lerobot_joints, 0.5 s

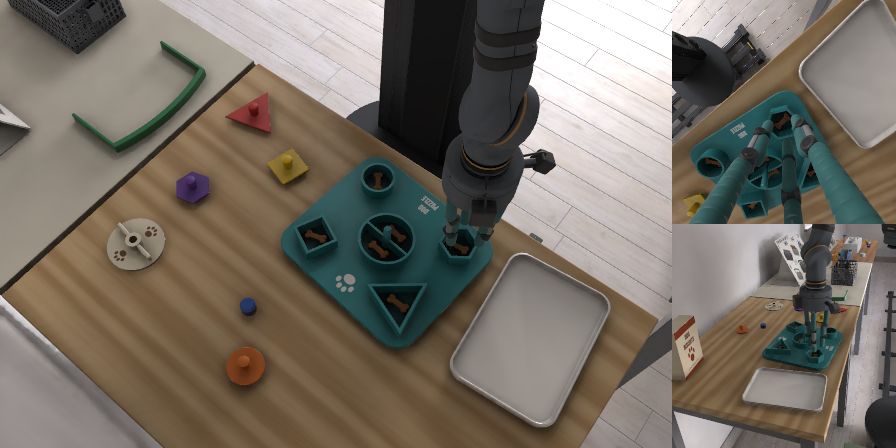R joints -38 -10 50 112 -1 20 35, 411 365 77, -1 2 -100, -8 100 2, 34. Torso joints 850. Camera 894 524 996, -35 -31 -88, -63 78 -2
{"j1.pos": -38.3, "j2.pos": -10.3, "j3.pos": 50.3, "j4.pos": 112.0, "j5.pos": -1.1, "j6.pos": 19.7, "j7.pos": 35.5, "grip.pos": 26, "t1.pos": 850.0}

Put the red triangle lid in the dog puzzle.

{"j1.pos": -30.4, "j2.pos": -15.9, "j3.pos": 43.2, "j4.pos": 129.1, "j5.pos": 19.9, "j6.pos": 3.0, "j7.pos": 40.6, "grip.pos": 27, "t1.pos": 849.9}
